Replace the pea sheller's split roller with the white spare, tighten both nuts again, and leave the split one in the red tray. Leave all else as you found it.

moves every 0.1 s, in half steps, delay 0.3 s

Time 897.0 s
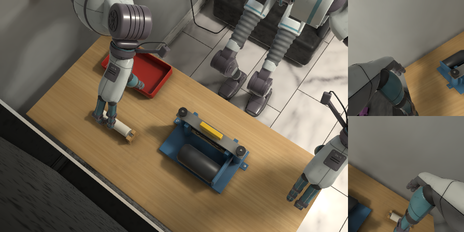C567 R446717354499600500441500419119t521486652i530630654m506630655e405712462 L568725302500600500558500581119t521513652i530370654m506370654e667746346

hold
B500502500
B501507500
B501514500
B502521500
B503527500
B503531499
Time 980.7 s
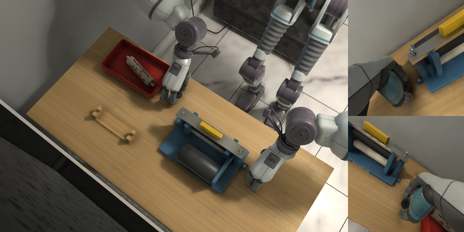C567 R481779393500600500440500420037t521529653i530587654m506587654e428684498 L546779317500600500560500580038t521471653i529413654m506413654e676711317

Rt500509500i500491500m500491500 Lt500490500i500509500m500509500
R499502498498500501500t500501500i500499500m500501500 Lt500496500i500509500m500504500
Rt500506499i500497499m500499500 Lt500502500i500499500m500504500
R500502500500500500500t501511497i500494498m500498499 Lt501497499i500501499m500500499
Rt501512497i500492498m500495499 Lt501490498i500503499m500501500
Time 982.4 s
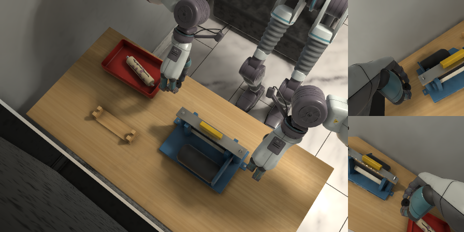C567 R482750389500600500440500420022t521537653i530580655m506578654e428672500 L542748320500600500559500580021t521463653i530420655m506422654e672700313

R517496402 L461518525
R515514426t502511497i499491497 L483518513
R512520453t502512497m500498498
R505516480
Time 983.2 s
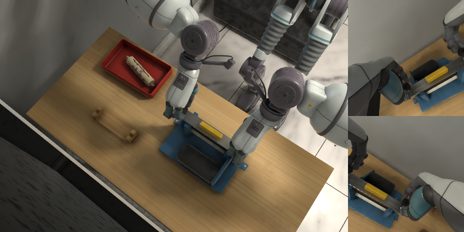C567 R487744362500600501440500420021t521537653i530580654m506577653e429664470 L529744329500600500559500580021t521463653i529421654m506423654e653700308

hold
hold
L500500500
hold
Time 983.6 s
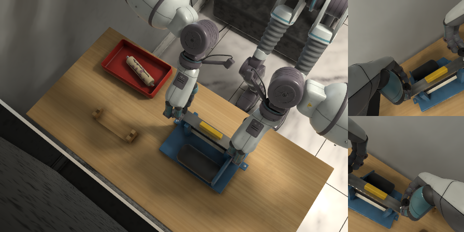C567 R487744363500600500440500420021t521537653i530580654m506577654e429664470 L529744329500600500559500580021t521463653i529421654m506423654e653700308

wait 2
R499502502 L502502499
R495506505 L502506499
R497510505 L502508499
R499510502 L500510500
R500512500 L499510498
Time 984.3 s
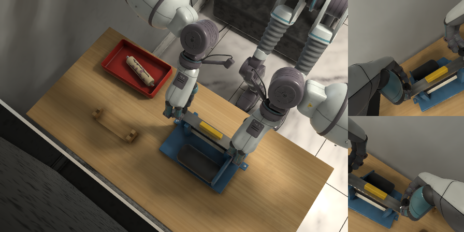C567 R486745363500600500440500420021t521537653i530580654m506577654e429665470 L530744329500600500559500580021t521463653i529421654m506423654e653700308

R500512500 L499512498
R500512500 L500510500
R500512500 L500510500
R500512500 L500510500
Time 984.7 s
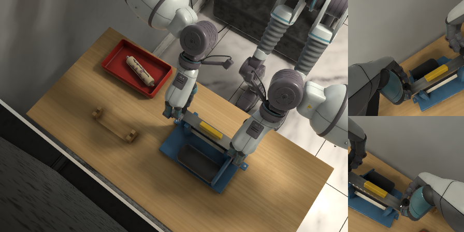C567 R486747363500600500440500420021t521537653i530580654m506577654e429666471 L530746329500600500559500580021t521463653i529421654m506423654e654701308

R500512500 L500512500
R500510500 L500510500
L500506500
L500502500
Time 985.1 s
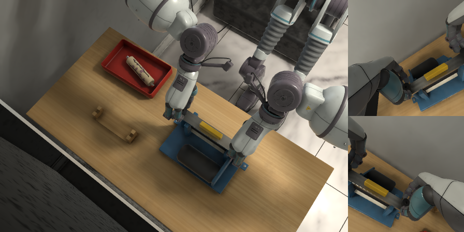C567 R486749364500600500440500420021t521537653i530580654m506577654e429667470 L530749329500600500559500580021t521463653i529421654m506423654e654702309

Lt503487497i500508498m500504498
hold
Rt501508498i500493498m500499499 Lt502491498i500506499m500503499
Rt500502500i500498500m500499500 Lt500497499i500502499m500501500
R500502500t500499500i500501500m500501500 Lt499500500i499500500m500499501
Lt500501500i500499500m500499500
Ri500501500m500501500 Li500499500m500499500
R500500500t500499500i500501500m500502500e500492500 L500500500t500501500i500499500m500498500
R497500497t500497500i500503500m500504500 L497500497t500503500i500497500m500496500
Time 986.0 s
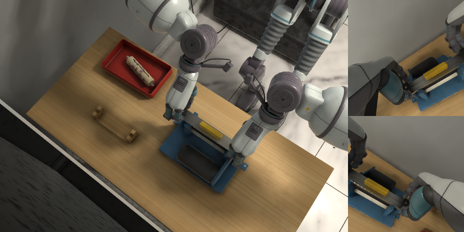C567 R486750364500600500440500420024t521535653i530581655m506578654e429668470 L530750329500600500560500580023t521464653i529419654m506422654e654703309

R488502485t500492500i500508500m500509501 L490502484t500508500i500492500m500491500
R482504472t500492500i500508500m500510501 L486506473t500509500i500491500m500490500e496494499
R491504467t500494500i500505500 L495506466t500507500i500495500
R503504464 L505504464
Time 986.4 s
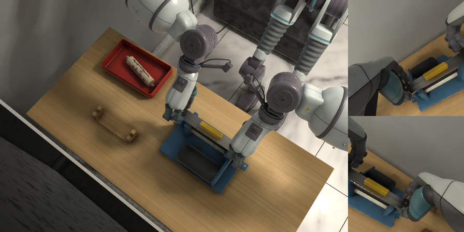C567 R486751363500600500440500420029t521533653i530584655m506581654e429667470 L529750328500600500560500580029t521467653i530417654m506419654e654703309

R500504461 L502504460
R488502462t503508499 L490504461t499493499
R472502472t501511499 L473504470t500490499
R461504486t499513499 L463502485t503489499
